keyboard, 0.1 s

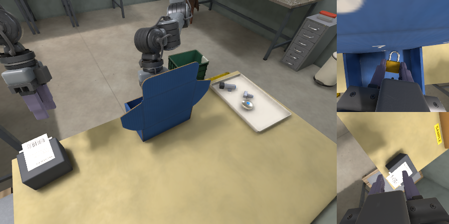R -325 378 318, 13 94 -32, 19 -34 -92, 44. L -19 446 410, 12 92 -37, -95 1 -30, 33. Base. Camera 555, 3 76 65, 100 -4 0

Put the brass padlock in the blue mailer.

L> a5 f20 s3 x10
